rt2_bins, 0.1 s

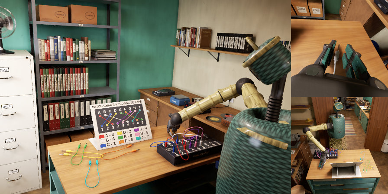R 837 -526 862, 54 -53 -65, -69 -73 2, 31. Camera -149 907 1575, 64 -72 -26, -74 -67 5

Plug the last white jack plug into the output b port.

0 128 128 126 128 128 128 185
